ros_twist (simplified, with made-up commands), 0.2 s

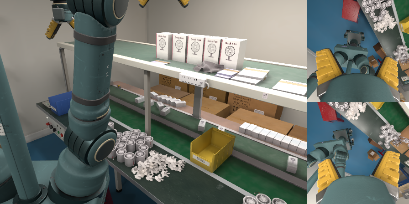R 258 -387 798, 0 0 -100, 0 -100 0, 87. L 392 -34 691, 0 0 -100, 0 -100 0, 87. Camera -443 -348 796, 91 -1 -40, -1 -100 0

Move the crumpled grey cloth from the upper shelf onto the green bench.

right_twist: {linear: {x: 0.105, y: -0.054, z: -0.060}, angular: {x: 0.00, y: -0.07, z: -0.15}}
right_gripper: {position: 0.087}
left_twist: {linear: {x: 0.000, y: 0.000, z: 0.000}, angular: {x: 0.00, y: 0.00, z: 0.00}}
left_gripper: {position: 0.087}
